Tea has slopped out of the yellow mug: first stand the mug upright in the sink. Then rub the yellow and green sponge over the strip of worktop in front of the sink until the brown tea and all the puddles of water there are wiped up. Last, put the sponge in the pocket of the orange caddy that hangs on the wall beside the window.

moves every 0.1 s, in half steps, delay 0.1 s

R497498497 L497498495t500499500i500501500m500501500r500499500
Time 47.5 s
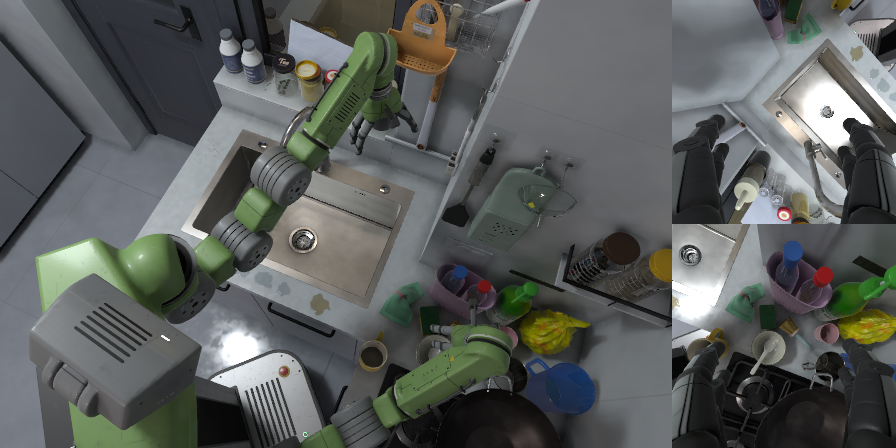C566 R577780301510595529599489501126t518426647i518574647m482574647r482426647e512758250 L530739416515599493407511464126t518574647i518426647m482426647r482574647e472706367

L499502496502500500500t500494500i500506500m500506500r500494500
L501506496505500497500t500488500i500512500m500512500r500488500
L507514496509500496500t500489500i500511500m500511500r500489500
L512522497515500495500t500495500i500501500m500501500r500499500
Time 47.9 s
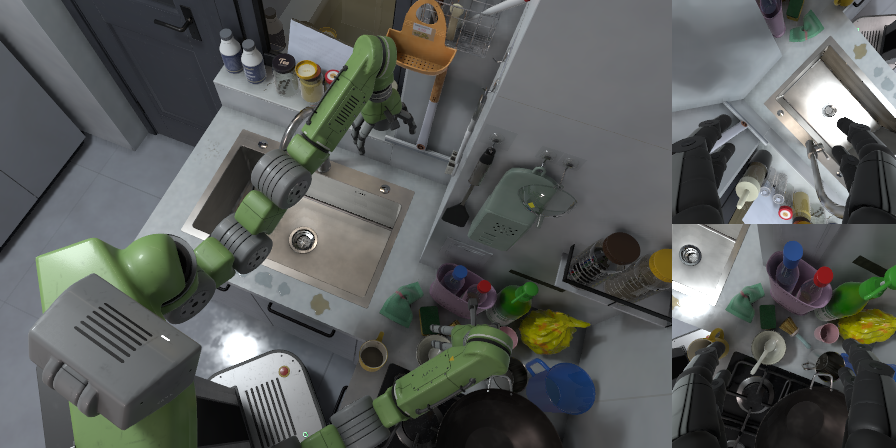C566 R577780301510595529599489501126t518426647i518574647m482574647r482426647e512758250 L531740416516599496407514465113t518565647i518435647m482435647r482565647e472708367

L511526495519500494500t500494502i500512502m500512502r500488502
L510526492519502494500t500504500i500502500m500502500r500498500
L510526488519504494500t500500499i500502499m500502499r500498499e500548473
L509526486521506495500t500499499
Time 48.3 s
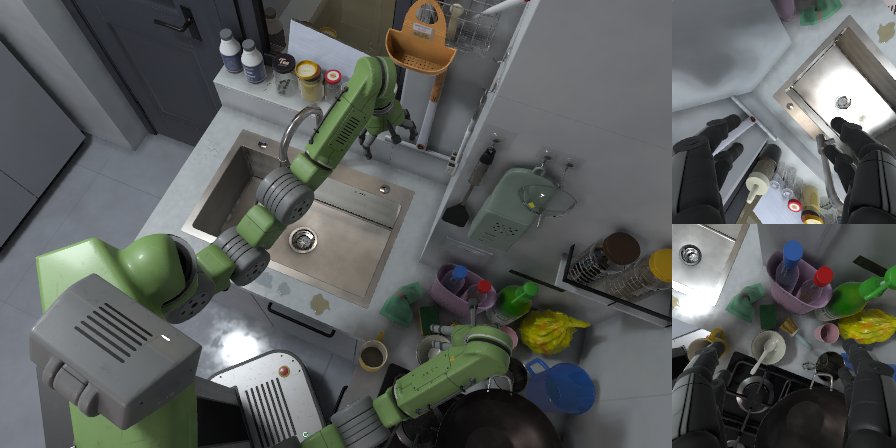C566 R577780301510595529599490501126t518426647i518574647m482574647r482426647e512758250 L534746416521597509408522468104t518562648i518442648m482442648r482558648e473721364

L509526484524506497500t500489501i500516501m500516501r500484501
L510526481524506497500t500498500i500500499m500500499r500500499
L508528480524508497500i500497499m500497499r500503499
L507528478526510498500i500492499m500492499r500508499
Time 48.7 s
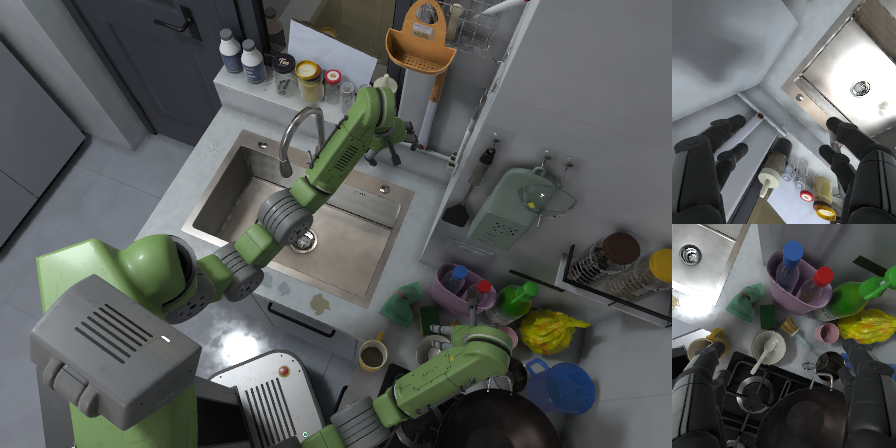C566 R577780301510595529599489501126t518426647i518574647m482574647r482426647e512758250 L536752414524594524407530477094t518556647i518447647m482447647r482553647e472733356

L507528476527512500500
L509530474529514502500
L508530472531514503500
L506532470533514503500
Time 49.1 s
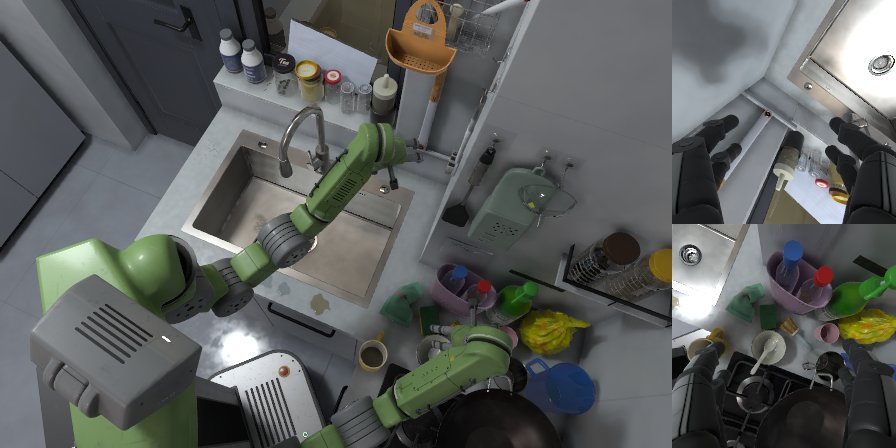C566 R577780301510595529599490501126t518426647i518574647m482574647r482426647e512758250 L539759409527587541406533493101t518558647i518441647m482441647r482559647e470747348

L506536470534516507500
L505538468537518508500
L505540466541520511500
L502544463546522512500
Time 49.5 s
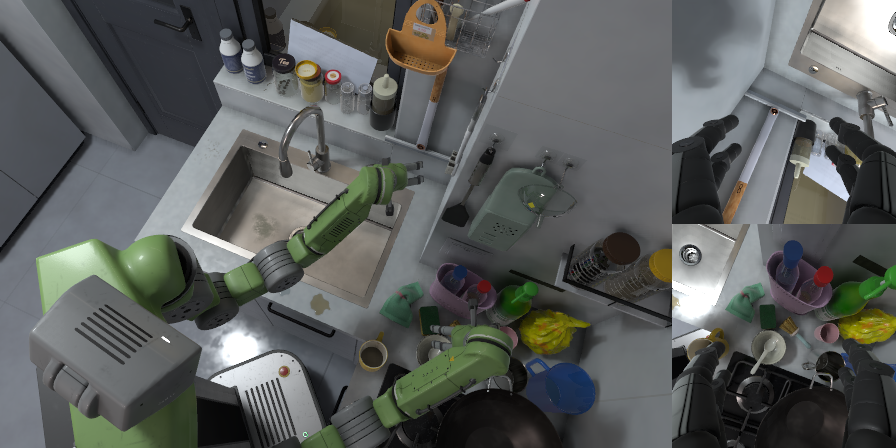C566 R577780301510595529599490501126t518426647i518574647m482574647r482426647e512758250 L540766403530574560405527514101t518558647i518441647m482441647r482559647e465761337

L499546457549524516500
L496550454551526519500
L492550453553526519500
L489552451554528521500
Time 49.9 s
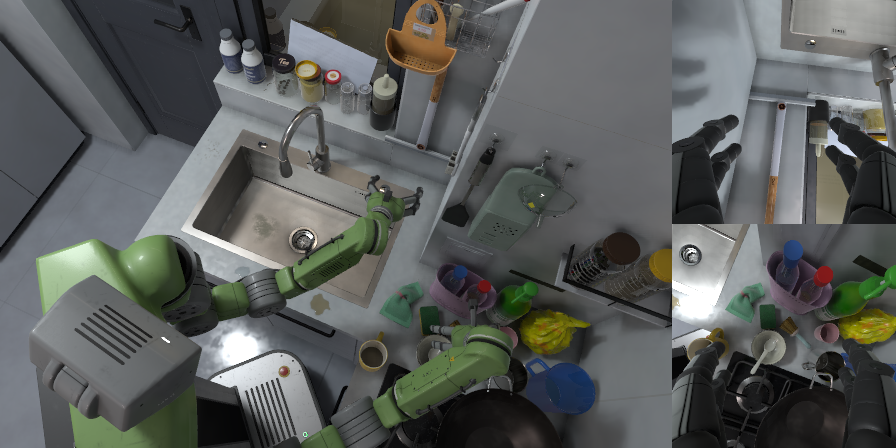C566 R577780301510595529599490501126t518426647i518574647m482574647r482426647e512758250 L540776395535553578408504538101t518559647i518441647m482441647r482559647e455775325

L484552448554530523500
L482552445554530523500
L477552442554532523500
L472554437554536523500
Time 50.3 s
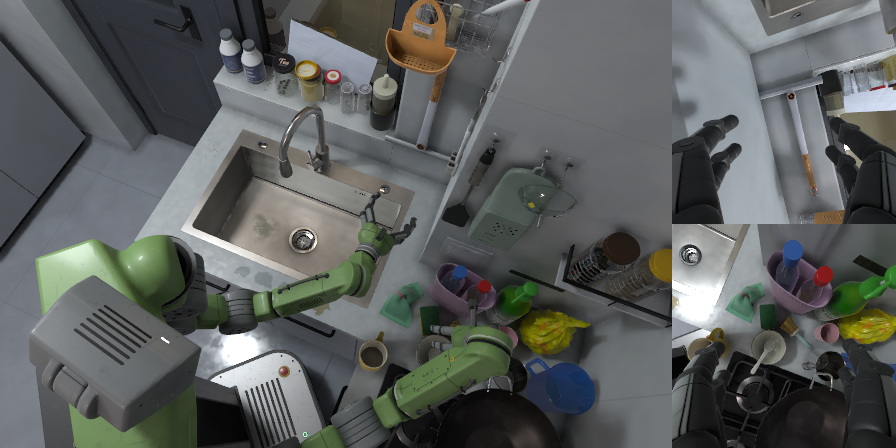C566 R577780301510595529599490501126t518426647i518574647m482574647r482426647e512758250 L538787383547526584421470553101t518559647i518441647m482441647r482559647e437787316

L468552431552538523500
L466550428552538523500
L461550425550540524500
L458550419548542524500
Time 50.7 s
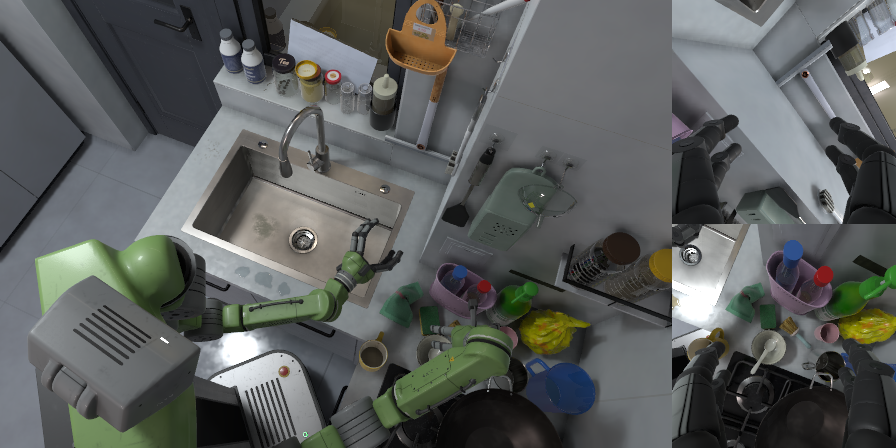C566 R577780301510595529599490501126t518426647i518574647m482574647r482426647e512758250 L531797367567505574446436554101t518559647i518441647m482441647r482559647e415792312

L454548414546544525500
L453546408544546525500
L453542406542546525500
L453538406543546527500
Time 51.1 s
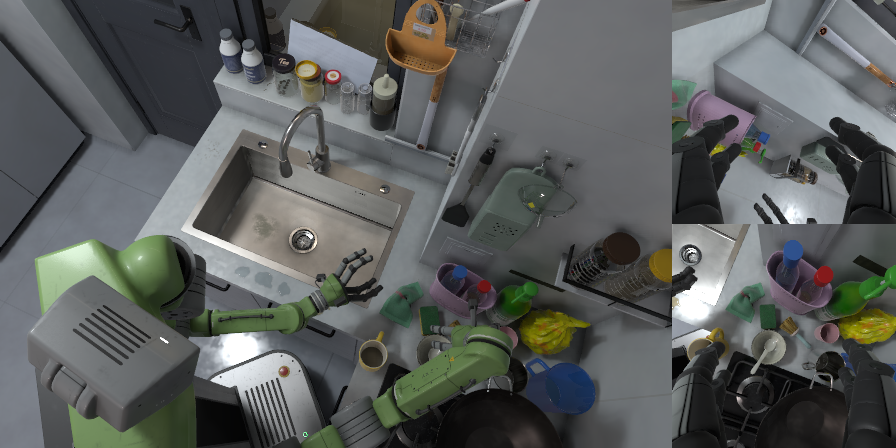C566 R577780301510595529599490501126t518426647i518574647m482574647r482426647e512758250 L522807347588499548477411541101t518559647i518441647m482441647r482559647e394790311

L455532406541548528500
L461528404541548528500
L471522422536538523500
L481514451524526515500
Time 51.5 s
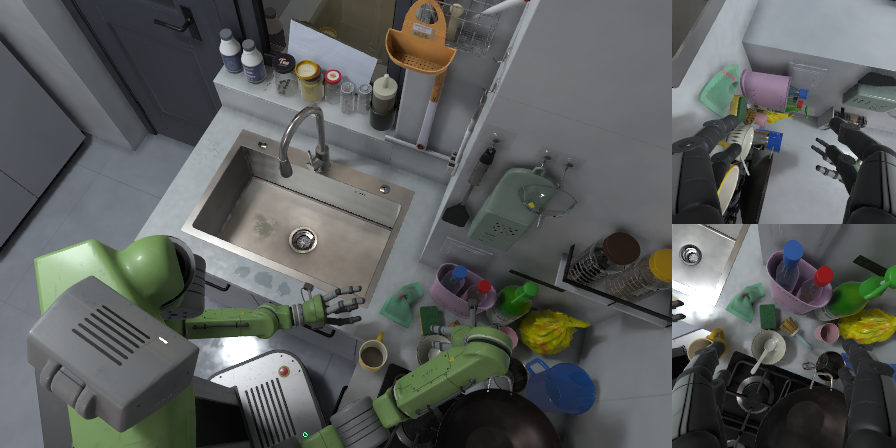C566 R577780301510595529599490501126t518426647i518574647m482574647r482426647e512758251 L513815326598510516508401514101t518559647i518441647m482441647r482559647e379786309

L490506465517518511500
L493502469516516507500
L493502469516516507500
L491504469514516509500
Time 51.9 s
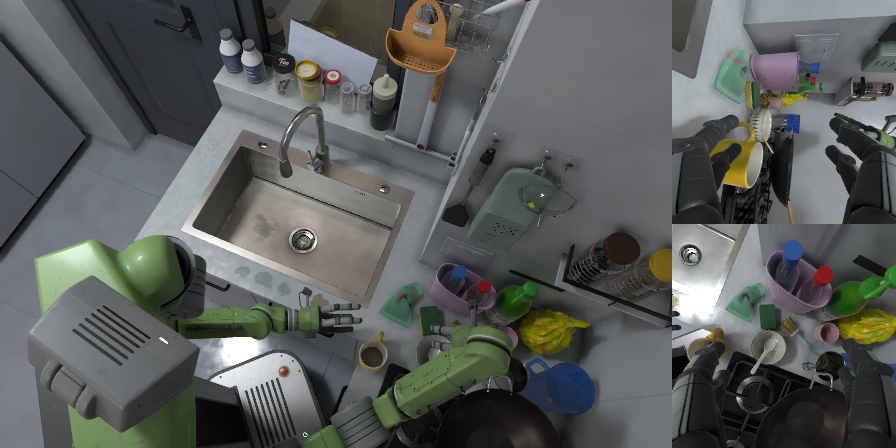C566 R577780301510595529599490501126t518426647i518574647m482574647r482426647e512758251 L510817318598517505517401498101t518559647i518441647m482441647r482559647e375786310

L487506460523524513500
L484510444539534520500
L483514442550536524500
L484516448555534525500
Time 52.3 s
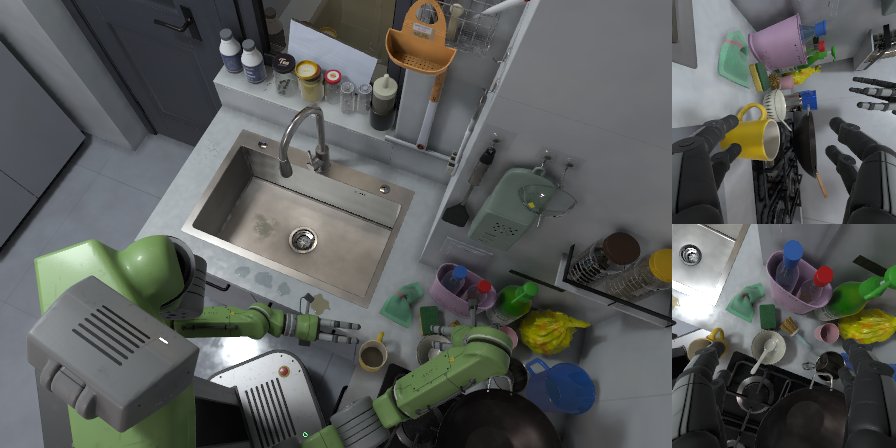C566 R577780301510595529599489501126t518426647i518574647m482574647r482426647e512758251 L508819308595530491526408471101t518559647i518441647m482441647r482559647e373784311

L489516457555534525500
L490516465556532522500
L489514470557530518500
L488512472557526516500
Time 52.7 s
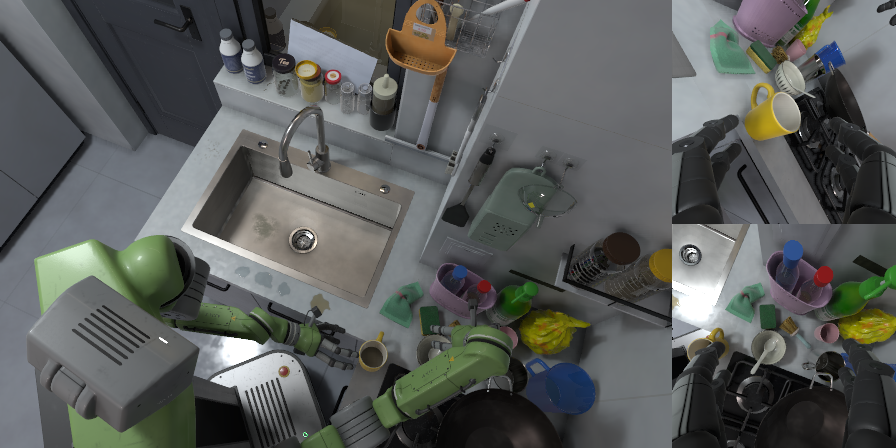C566 R577780301510595529599489501126t518426647i518574647m482574647r482426647e512758251 L505824300585551486528435430101t518559647i518441647m482441647r482559647e375784320

L488508474556524514500
L487506478556522512500
L487504478553520509500
L487500478546518506500
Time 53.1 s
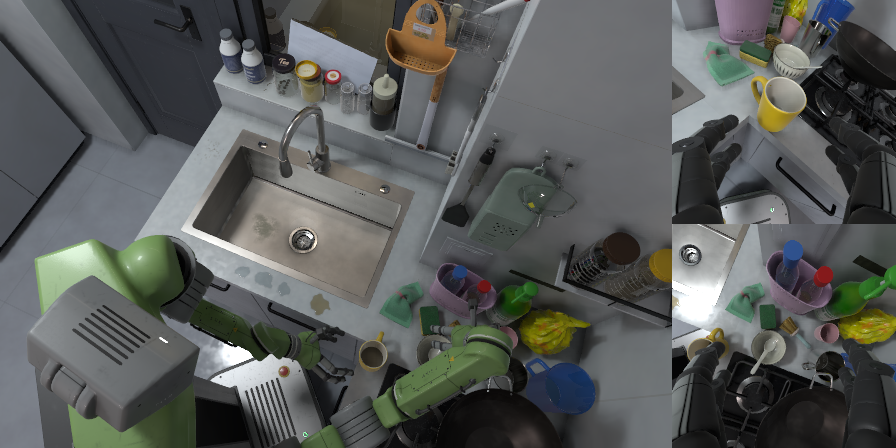C566 R577780301510595529599489501126t518426647i518574647m482574647r482426647e512758251 L502826295578563497518473405101t518559647i518441647m482441647r482559647e384786331

L488498482538514504500
L491498488528512504500
L494498491517506502500
L495500495506502501500
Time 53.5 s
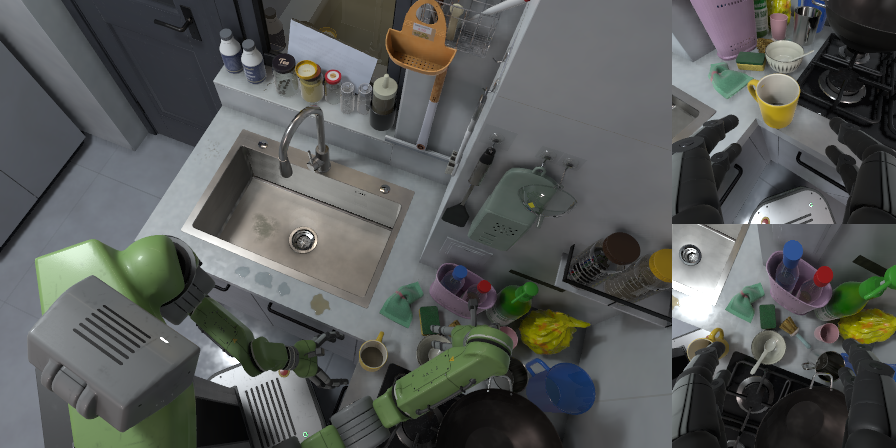C566 R577780301510595529599489501126t518426647i518574647m482574647r482426647e512758251 L500826292576565505508499400101t518559647i518441647m482441647r482559647e392788337

hold
Le501520494
hold
hold
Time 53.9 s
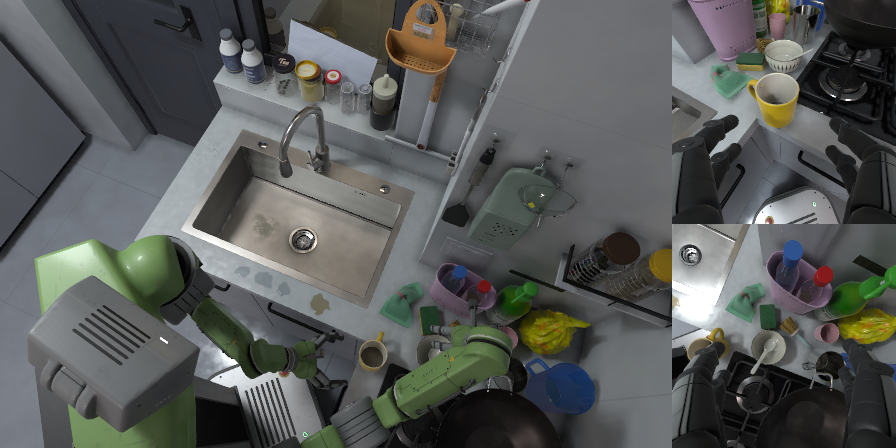C566 R577780301510595529599489501126t518426647i518574647m482574647r482426647e512758251 L500826292576565506508500400101t518559647i518441647m482441647r482559647e393789337

hold
Le504520499
L497498497
hold
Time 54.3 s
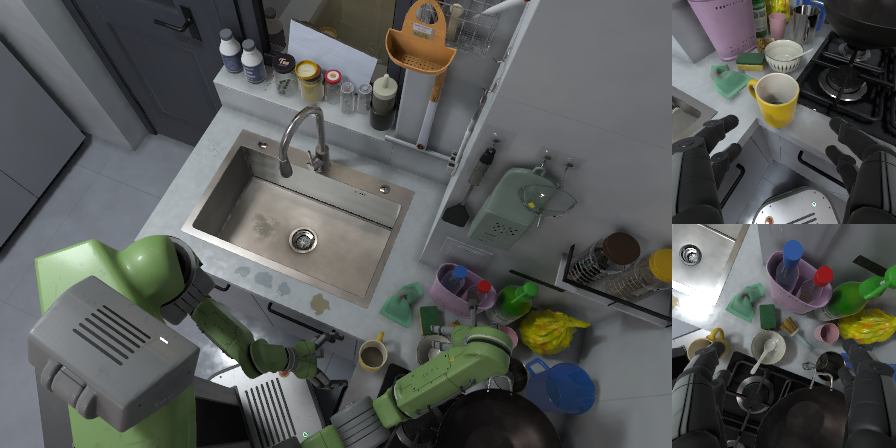C566 R577780301510595529599489501126t518426647i518574647m482574647r482426647e512758250 L500826292576565506508500400101t518559647i518441647m482441647r482559647e393789337

hold
L521520504501494504500
L545540509499486506500
L559550509499484506500
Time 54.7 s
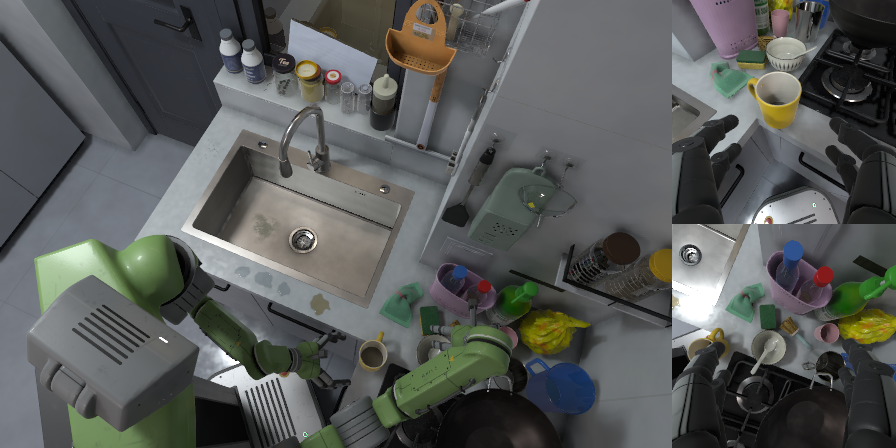C566 R577780301510595529599489501126t518426647i518574647m482574647r482426647e512758250 L503829293574566508511500401102t518559647i518441647m482441647r482559647e395790335

L568552512499484506500t500495500i500503500m500503500r500497500
L564542513499488506500t500493500i500505500m500505500r500495500
L554528511499494504500t500492500i500507500m500507500r500493500
L545516511t500492500i500510500m500510500r500490500
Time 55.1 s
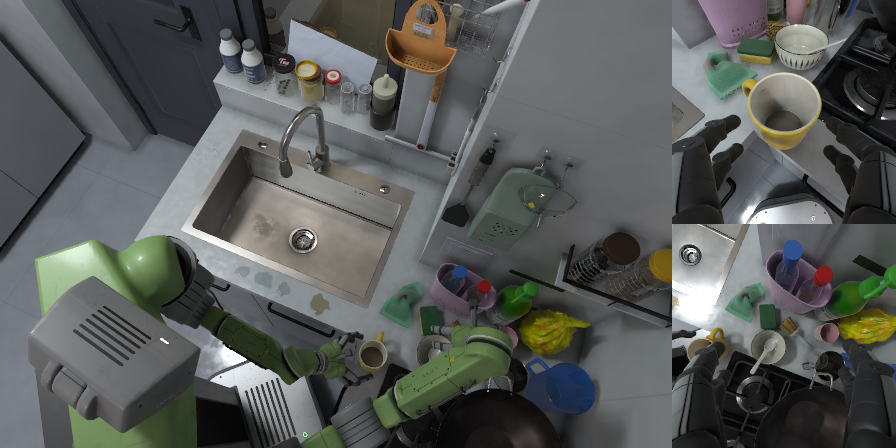C566 R578780301510595529599490501126t518426647i518574647m482574647r482426647e512758251 L518839296570570515521500402092t518553647i518445647m482445647r482555647e404795323

L539510508t500497501i500510501m500510501r500490501
L524504505t500505500i500501500m500501500r500499500
Lt500502500i500502500m500502500r500498500
Lt500498499
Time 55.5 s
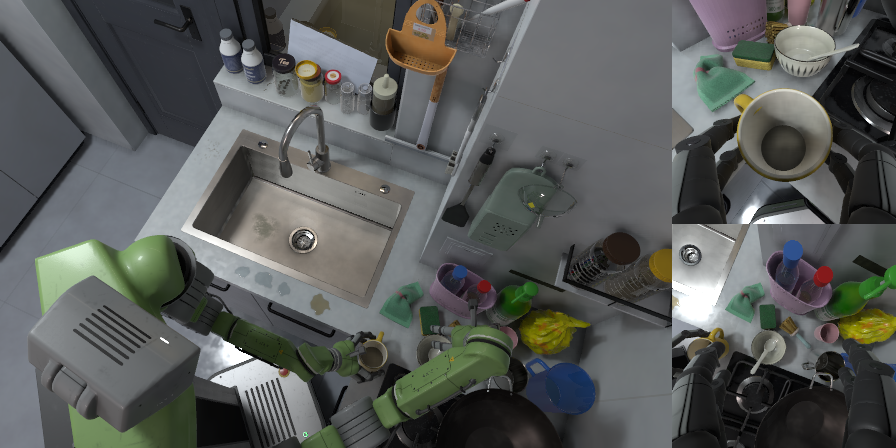C566 R577780301510595529599489501126t518426647i518574647m482574647r482426647e512758250 L525841297570570515521500402083t518551647i518452647m482452647r482548647e410797318

Lt500495500i500504500m500504500r500496500
Lt500494500i500505500m500505500r500495500
hold
Li500505500m500505500r500495500
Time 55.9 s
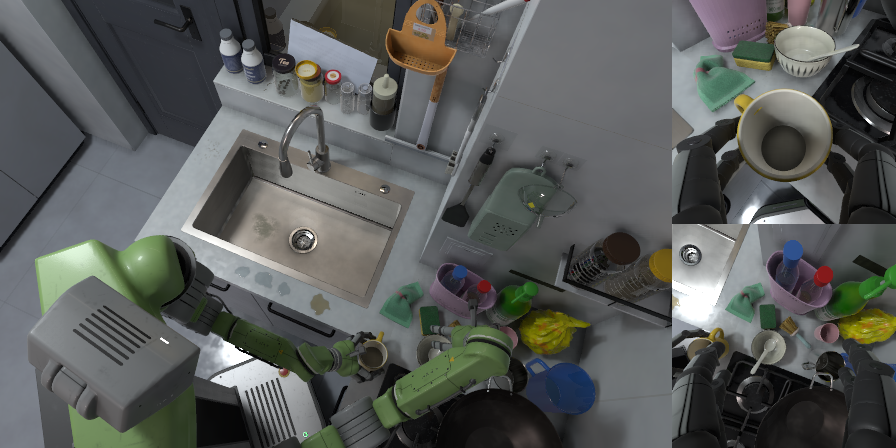C566 R577780301510595529599489501126t518426647i518574647m482574647r482426647e512758250 L525841297570570515521500402074t518546647i518456647m482456647r482544647e410797318

Lt500497500i500505500m500499500r500501500
Lt500491499i500516498m500516498r500484498
Lt500478497i500532493m500533493r500467493
Lt500469493i500544486m500545486r500454486
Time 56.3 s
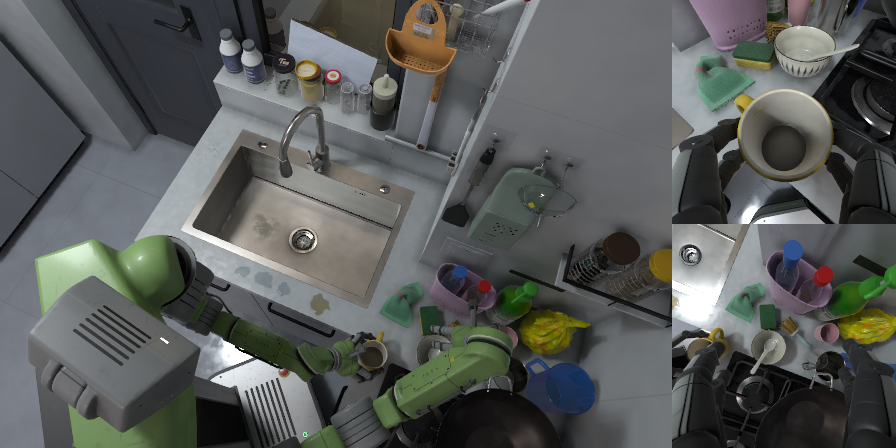C566 R577780301510595529599490501126t518426647i518574647m482574647r482426647e512758250 L525841297570570515521500402069t518544647i518459647m482458647r482543647e410797318

hold
Li500543486
hold
hold
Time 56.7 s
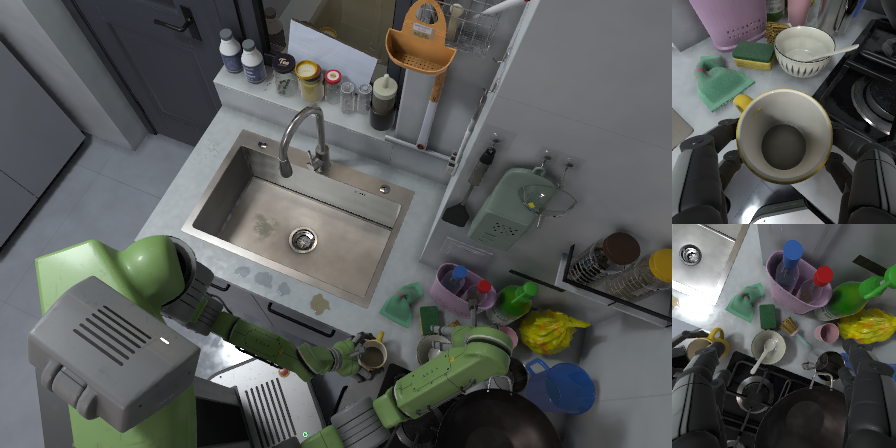C566 R577780301510595529599489501126t518426647i518574647m482574647r482426647e512758250 L525841297570570515521500402066t519542646i518459647m482459646r482541646e410797318

L494470499
L491440504500498500500
R498498498 L495428532500496498500
L496438564500496498500
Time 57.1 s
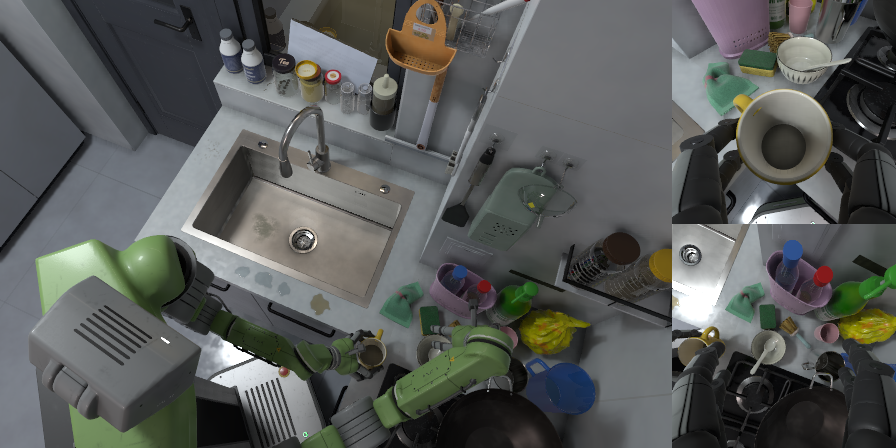C566 R577780301510595529599490501126t518426647i518574647m482574647r482426647e512758250 L524834298569570516522500402066t519542646i518459647m482459646r482541646e410796319

L497464591500494498500
L500490604502492500500
L501502608502492500500
L502502610502492500500
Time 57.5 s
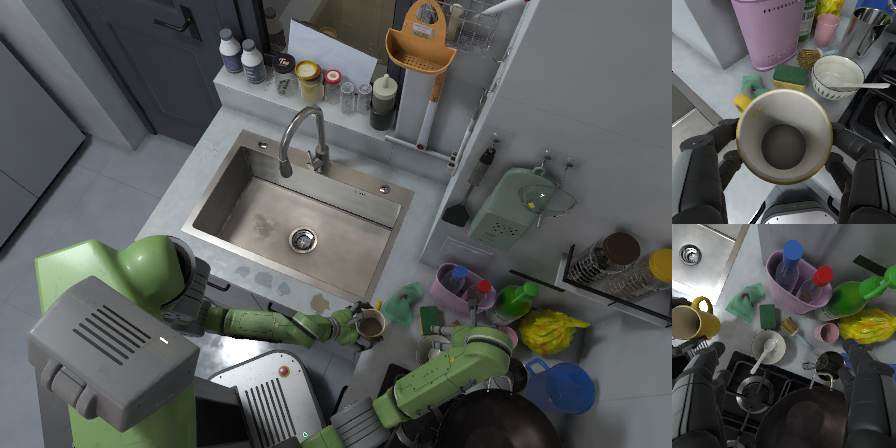C566 R577780301510595529599489501126t518426647i518574647m482574647r482426647e512758250 L524828319569570519526500404066t519542646i518459647m482459646r482541646e405795316

L502502610502492500500
L501500608502492498500
L501502608502492498500
L502502610502492500500
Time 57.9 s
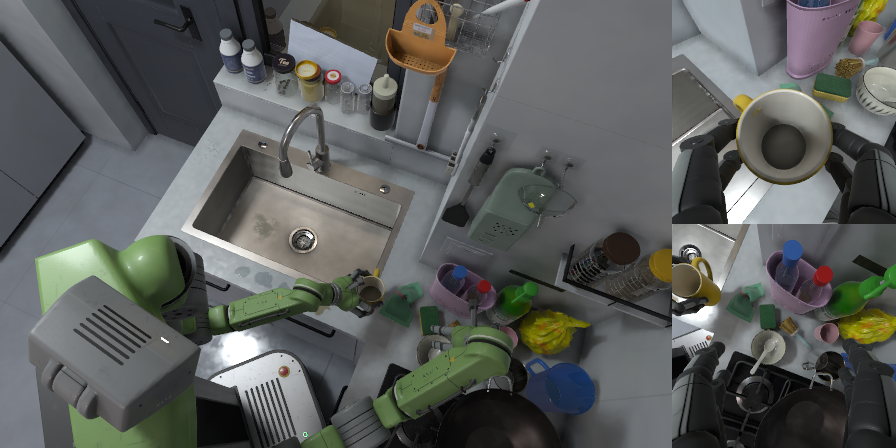C566 R578780301510595529599490501126t518426647i518574647m482574647r482426647e512758250 L524829343568570522531500405066t519542646i518459647m482459646r482541646e407795309

L502502610502490500500
L502502610502490500500
L501502608500492500500
L501502608500492500500
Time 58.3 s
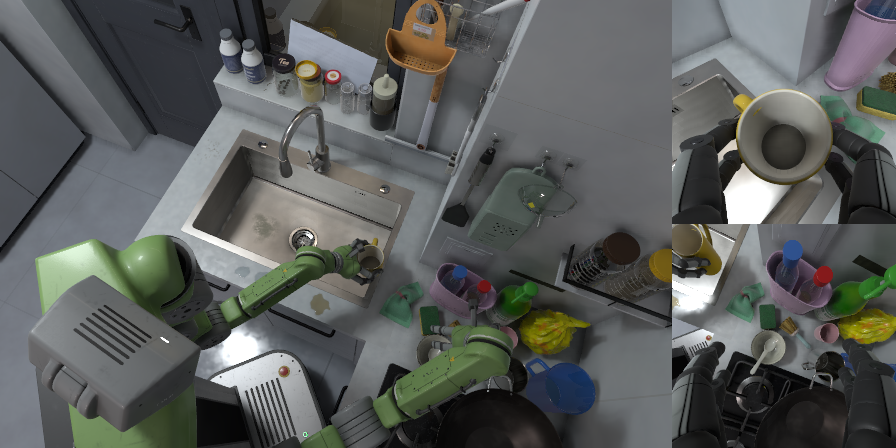C566 R577780301510595529599489501126t518426647i518574647m482574647r482426647e512758250 L525831368567570526537500407066t519542646i518459647m482459646r482541646e417796310

L501502606502492500500
L500502600502492502500
L500500582502494502500
L500498557502496500500
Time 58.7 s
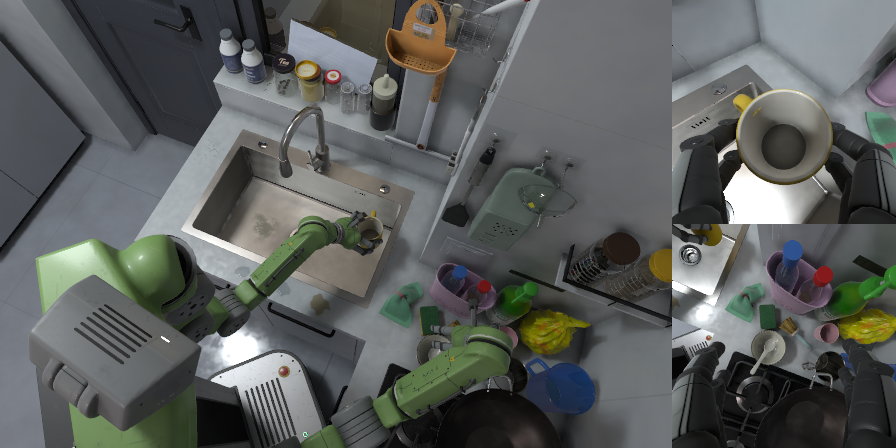C566 R577780301510595529599489501126t518426647i518574647m482574647r482426647e512758250 L525832391565570529541500409066t519542646i518459647m482459646r482541646e428796318

L500496527
L499496506500498500500
L497496497
hold
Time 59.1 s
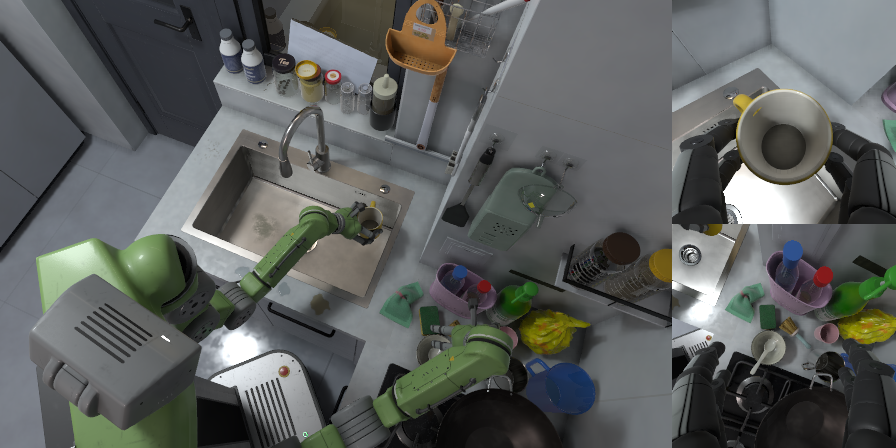C566 R577780301510595529599489501126t518426647i518574647m482574647r482426647e512758250 L525832397565570530543500410066t519542646i518459647m482459646r482541646e431796322

hold
hold
L500496498
hold
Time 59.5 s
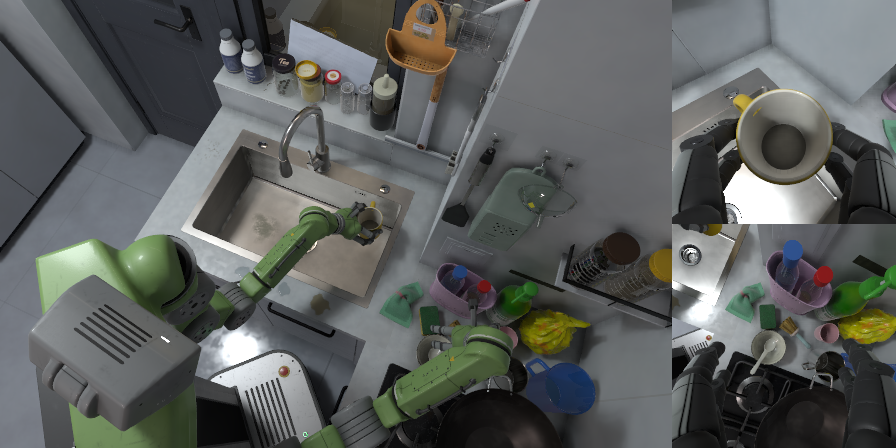C566 R577780301510595529599490501126t518426647i518574647m482574647r482426647e512758250 L525832397565570530543500410066t519542646i518459647m482459646r482541646e431796322

hold
hold
R498502498 L499500496e502508502
R498514498e502516502 L500514498e500522500
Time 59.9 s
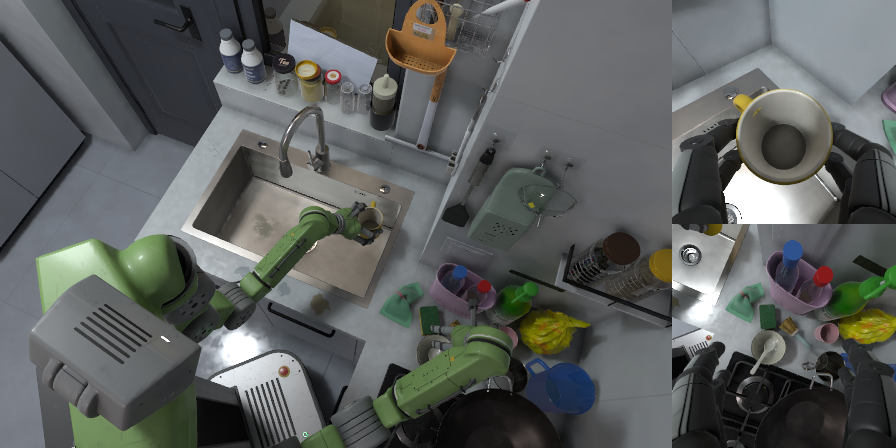C566 R577780301510595529599489501126t518426647i518574647m482574647r482426647e512758250 L525832397565570530543500410066t519542646i518459647m482459646r482541646e431796322

R497532497e502532500 L498530498e502538502
R499544496e502546500 L498542498e502548502
R500550498e502550500 L500548498e500550500
R498550498e500550500 L500548498e500548500
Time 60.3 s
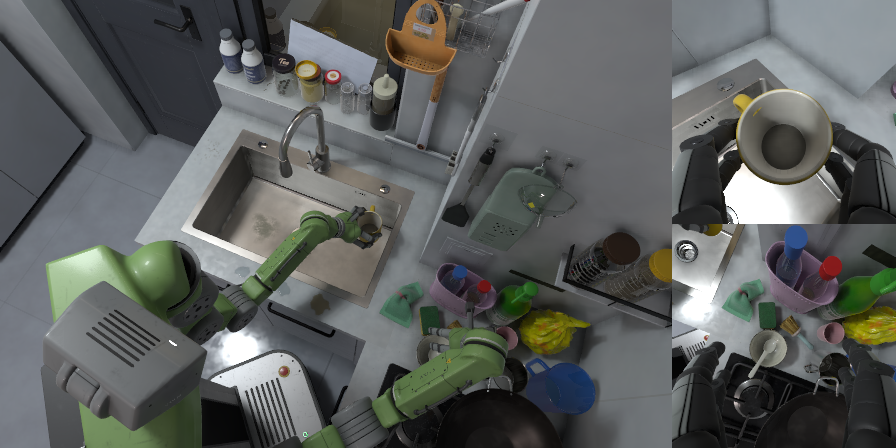C566 R577789301510595529599489501126t518426647i518574647m482574647r482426647e512765250 L525840397564570530543500410066t519542646i518459647m482459646r482541646e431803322

R498546498e502546500 L498542498e500546500
R497534497e504538501 L498530498e502542502
R497516497 L498514498e502524502
hold
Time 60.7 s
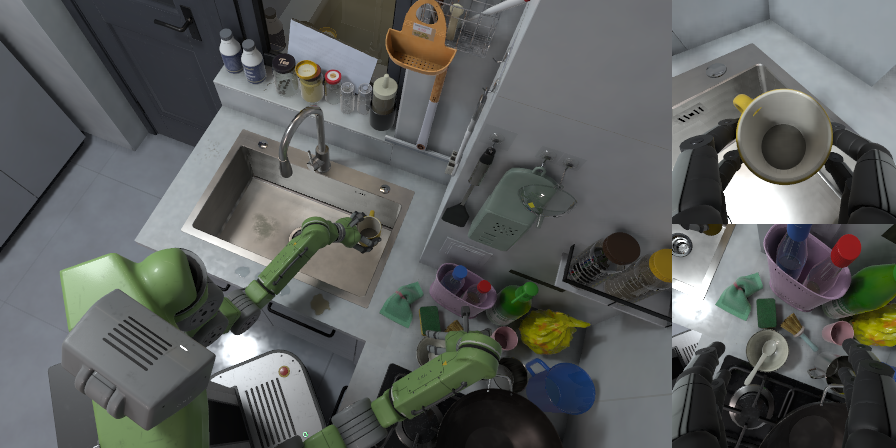C566 R577798301510595529599490501126t518426647i518574647m482574647r482426647e512775250 L525849397564570530543500410066t519542646i518459647m482459646r482541646e431813322

hold
hold
hold
L499502496
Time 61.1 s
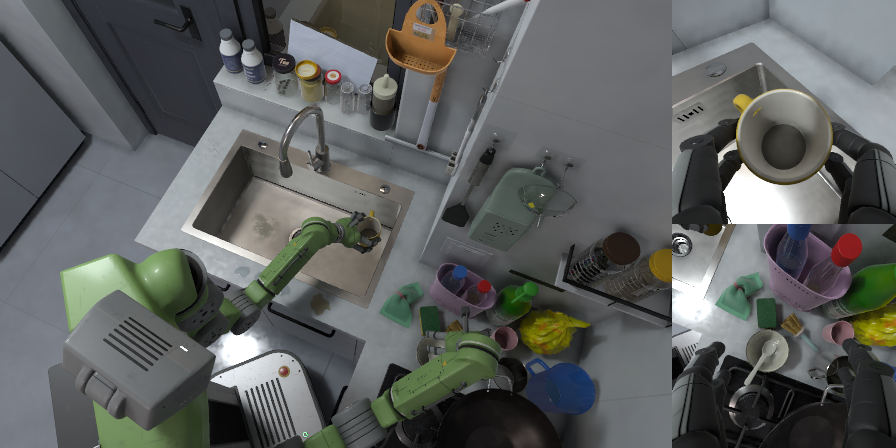C566 R577798301510595529599489501126t518426647i518574647m482574647r482426647e512776250 L525849397565570530543500410066t519542646i518459647m482459646r482541646e431814322

L494518493502510500500
L492540490502522500500
L487558487500530500500
L486570485500534500500
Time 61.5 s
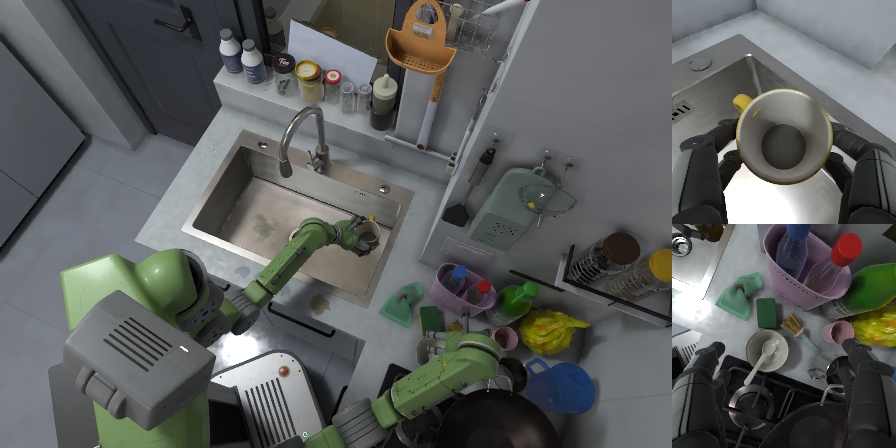C566 R577798301510595529599489501126t518426647i518574647m482574647r482426647e512776250 L525856395567570524533500405066t519542646i518459647m482459646r482541646e431815322

L486574485500538500500
L486576483500538500500i501544485m501544486r501457486
L486576483500538500500
L486576483500538500500
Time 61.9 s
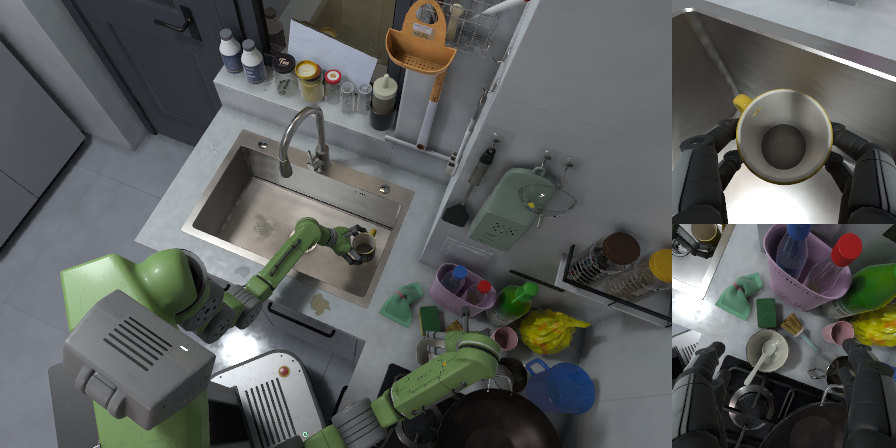C566 R577798301510595529599489501126t518426647i518574647m482574647r482426647e512776250 L522873391571570503505500400066t519542646i518459647m482459646r482541646e432815327

L486570485502536500500
L486566485502534500500
L491556488500526500500
L494546493500516502500
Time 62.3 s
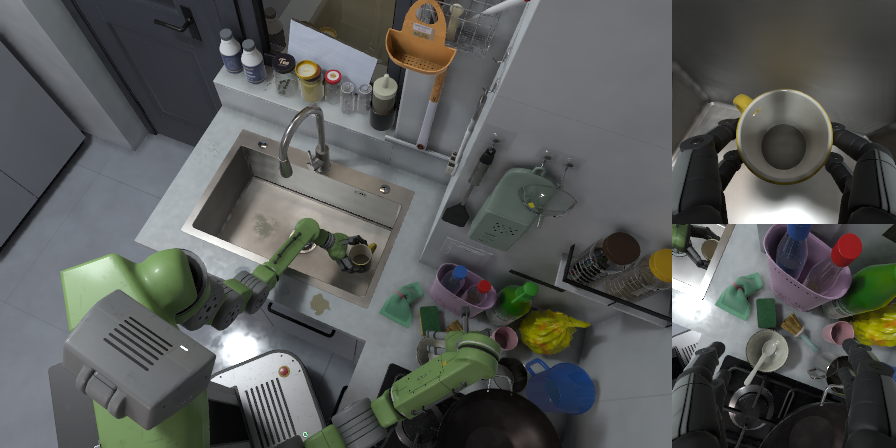C566 R577798301510595529599489501126t518426647i518574647m482574647r482426647e512776250 L520889388570569485479500402066t519542646i518459647m482459646r482541646e437814336

L495538495500508502500
L495530497
L497514497
L500502498
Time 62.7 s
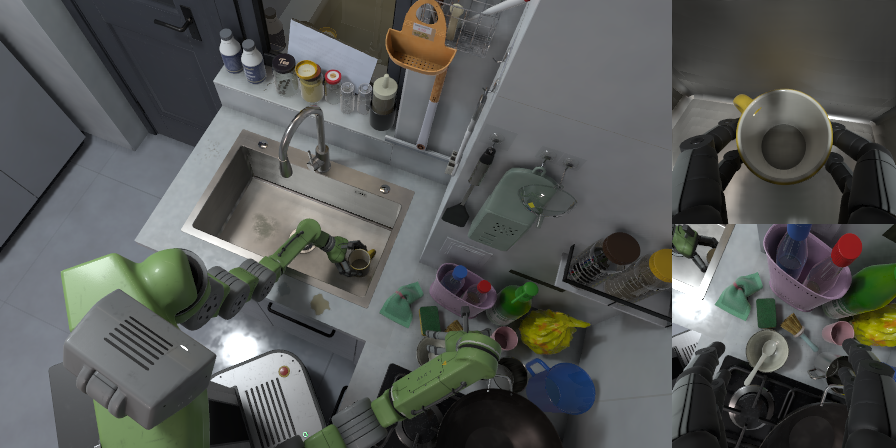C566 R577798301510595529599489501126t518426647i518574647m482574647r482426647e512776250 L519898387569570481473500404066t519542646i518459647m482459646r482541646e442811344

hold
hold
Lt499479496i501534491m501534492r501466492
Lt500493500i500512499m500512499r500488499
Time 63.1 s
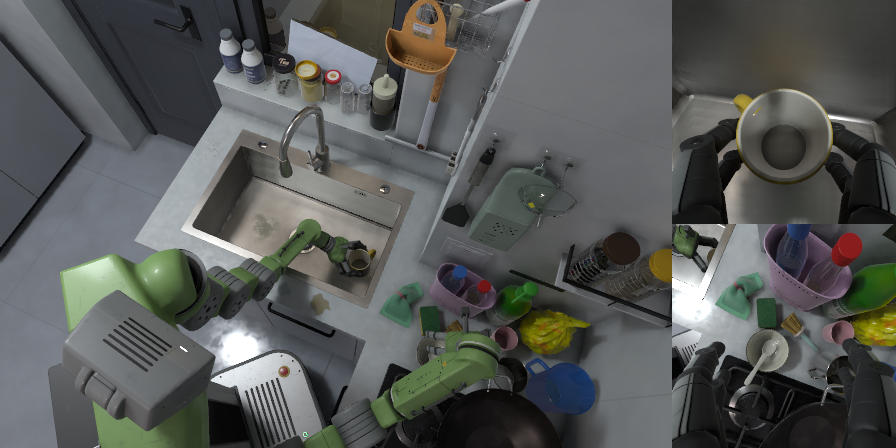C566 R577798301510595529599489501126t518426647i518574647m482574647r482426647e512776250 L519898387569570481473500404066t519542646i518459647m482459646r482541646e442811345

Lt500501500i500499500m500499500r500501500
Lt500501500i500499500m500499500r500501500
Lt500501500i500499500m500499500r500501500
L498496498t500501500i500499500m500499500r500502500
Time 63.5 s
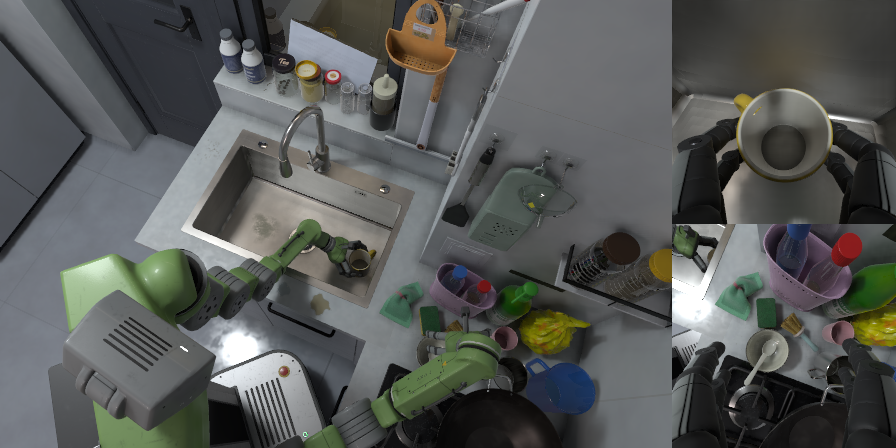C566 R577798301510595529599489501126t518426647i518574647m482574647r482426647e512776250 L519898387569570481473500404072t519544646i518457647m482456646r482544646e442811345

Lt500505500i500495500m500495500r500505500
Lt500510500i500489500m500490500r500510500
Lt500508500i500491500m500492500r500508500
L500498498t500503500i500495500
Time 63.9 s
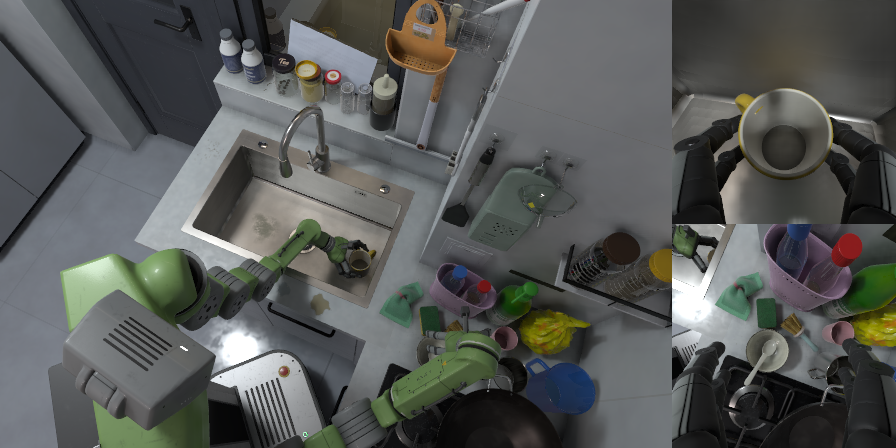C566 R577798301510595529599489501126t518426647i518574647m482574647r482426647e512776250 L519898387569570481473500404087t519552647i518449647m482449647r482551647e442811344

Lr500501500
hold
hold
hold
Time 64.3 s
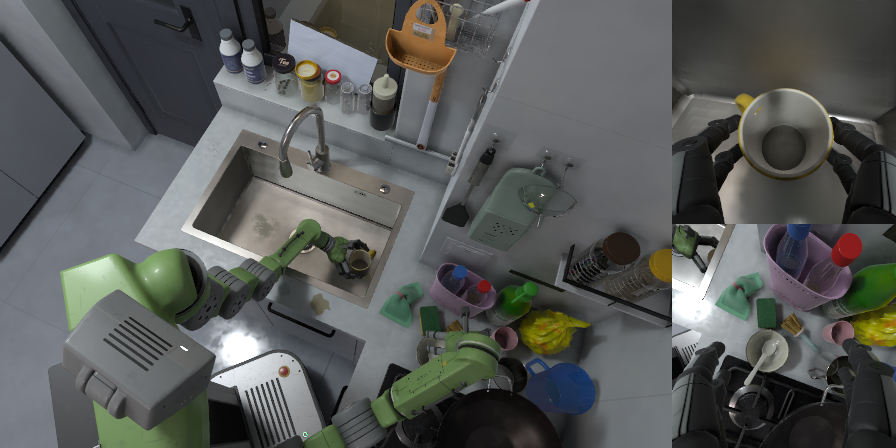C566 R577798301510595529599489501126t518426647i518574647m482574647r482426647e512776250 L519898387569570481473500404090t519553647i518447647m482447647r482553647e442811345

L500496498
hold
hold
hold
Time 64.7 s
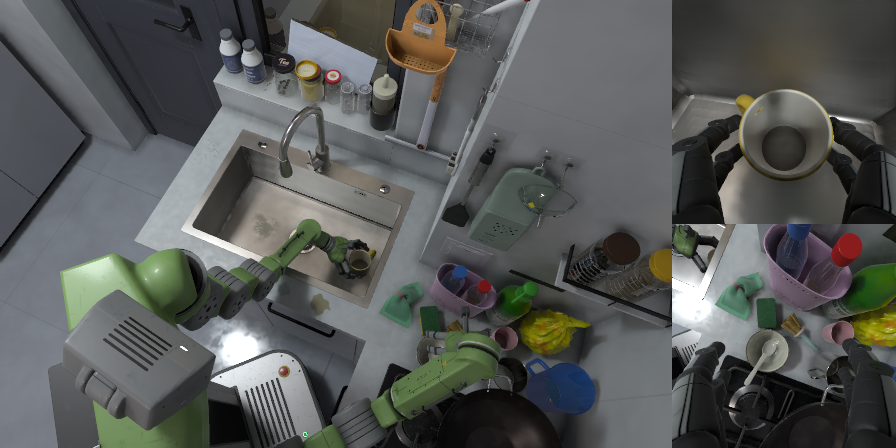C566 R577798301510595529599489501126t518426647i518574647m482574647r482426647e512776250 L519897387569570481473500404090t519553647i518447647m482447647r482553647e442811344

L498468498
L498438498
L500416500500496500500
L502402502500490498500
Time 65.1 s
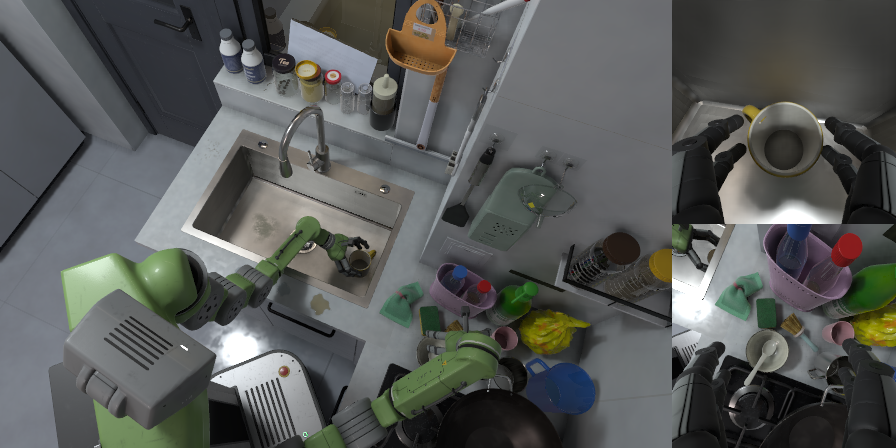C566 R577798301510595529599490501126t518426647i518574647m482574647r482426647e512776250 L519889387569570481474500403090t519553647i518447647m482447647r482553647e439812340

L505398505500480498500
L510402510500470498500
L511408514500466498500
L512412516500464498500
